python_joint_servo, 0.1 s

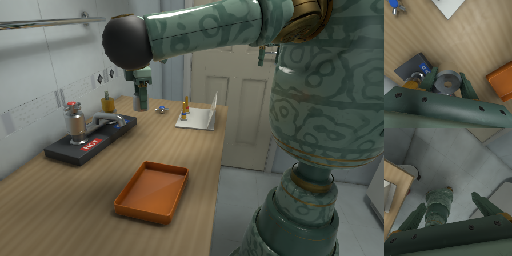R joints 93 54 -88 117 -127 111 -153, 414 -232 204, 0 0 -100, 0 -100 0, 110. L joints 57 72 -58 107 113 -108 -34, 412 406 132, 0 1 -100, -98 18 0, 50. Torso joints 392. Base. Camera -266 698 409, 72 -53 -45, -58 -81 3
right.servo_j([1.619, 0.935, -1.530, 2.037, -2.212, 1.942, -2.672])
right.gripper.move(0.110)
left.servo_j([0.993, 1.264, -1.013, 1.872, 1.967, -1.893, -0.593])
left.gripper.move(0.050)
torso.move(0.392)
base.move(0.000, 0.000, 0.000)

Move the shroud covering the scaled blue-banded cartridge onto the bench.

right.servo_j([1.619, 0.934, -1.530, 2.038, -2.213, 1.942, -2.671])
left.servo_j([0.877, 1.291, -1.023, 1.965, 1.852, -1.762, -0.747])
left.gripper.move(0.041)
